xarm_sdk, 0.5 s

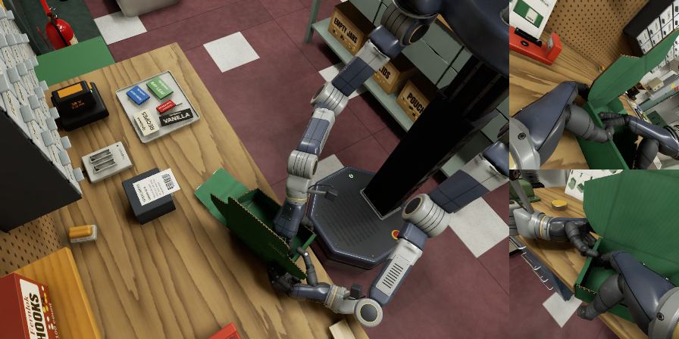R 559 96 907, -16 42 -89, 94 35 0, 94, tips 16 -8 122, 21 96 126, 4 107 125, -13 107 121, -27 103 103. L 628 125 942, -5 -99 -16, -100 5 1, 68, tips 30 -5 122, 24 -89 126, 6 -88 125, -10 -41 66, -22 -39 60. Base. Camera 859 267 1899, -27 -39 -88, -87 50 5
right.set_servo_cartesian([558.9, 96.0, 906.5, 180.0, -26.8, 110.5])
right.set_gripper_position(836)
right.move_thumb(15.7, -8.0, 122.1)
right.move_index(20.7, 96.2, 126.3)
right.move_middle(4.1, 106.6, 125.4)
right.move_ring(-12.6, 106.6, 121.5)
right.move_little(-27.5, 103.1, 102.9)
left.set_servo_cartesian([628.0, 125.0, 941.9, 176.6, -80.9, -89.3])
left.set_gripper_position(603)
left.move_thumb(29.8, -5.2, 122.0)
left.move_index(23.6, -88.7, 125.6)
left.move_middle(6.0, -87.8, 125.1)
left.move_ring(-10.0, -40.7, 66.0)
left.move_little(-21.6, -39.3, 59.6)
base.move(0.0, 0.0, 0.0)

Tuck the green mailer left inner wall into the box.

right.set_servo_cartesian([559.2, 98.1, 905.5, 180.2, -27.0, 111.0])
right.set_gripper_position(829)
right.move_thumb(15.4, -8.1, 122.5)
right.move_index(22.6, 95.8, 126.5)
right.move_ring(-12.6, 106.6, 121.4)
right.move_little(-27.8, 104.0, 102.2)
left.set_servo_cartesian([624.1, 122.5, 926.2, 184.3, -80.1, -97.1])
left.set_gripper_position(621)
left.move_thumb(-8.0, -2.7, 118.4)
left.move_index(23.7, -88.3, 125.5)
left.move_middle(6.0, -87.2, 124.9)
left.move_ring(-10.2, -40.0, 66.1)
left.move_little(-21.3, -39.3, 59.0)
